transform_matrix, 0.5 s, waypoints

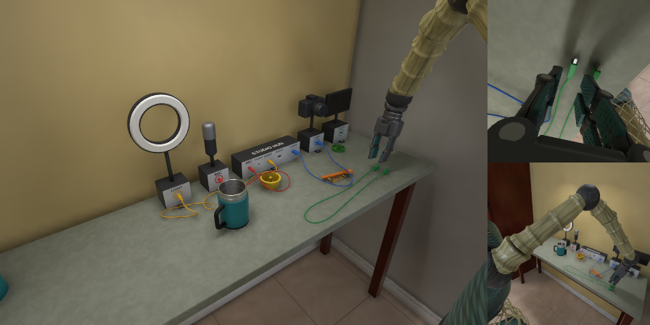R 697 -582 66, -3 24 -97, -99 -14 0, 29. Base. Camera 147 355 624, 74 -44 -51, -53 -85 -4
matrix: 0.136 -0.990 -0.031 0.697 -0.960 -0.140 0.244 -0.582 -0.246 -0.004 -0.969 0.066; gripper: 0.029
base: 0.000 0.000 0.000

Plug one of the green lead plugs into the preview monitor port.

matrix: 0.127 -0.989 -0.072 0.697 -0.823 -0.146 0.549 -0.590 -0.554 -0.011 -0.833 0.046
base: 0.000 0.000 0.001
